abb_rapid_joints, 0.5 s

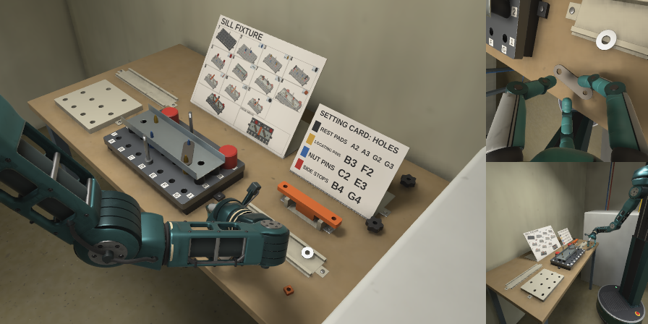R joints 71 21 55 64 -104 69, 346 -267 43, 37 32 -87, -66 -56 -49, 41, tips 0 -29 153, 25 15 153, -25 15 152. Torso joints 824. Base. Camera -233 -387 776, 75 9 -66, 13 -99 1
MoveAbsJ [70.7,21.5,54.8,64.3,-104.3,69.5], vmax, fine, tool0;
g_MoveTo 41.3;
Set_thumb [0.0,-28.7,152.8];
Set_index [25.2,14.5,152.5];
Set_middle [-25.1,14.5,152.3];
Set_torso [824.3];
Set_base [0.0,0.0,0.0];

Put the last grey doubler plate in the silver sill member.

MoveAbsJ [69.6,22.3,50.4,63.9,-101.6,66.5], vmax, fine, tool0;
g_MoveTo 41.1;
Set_thumb [0.0,-28.3,152.8];
Set_index [25.4,14.5,152.5];
Set_middle [-25.6,14.6,152.3];
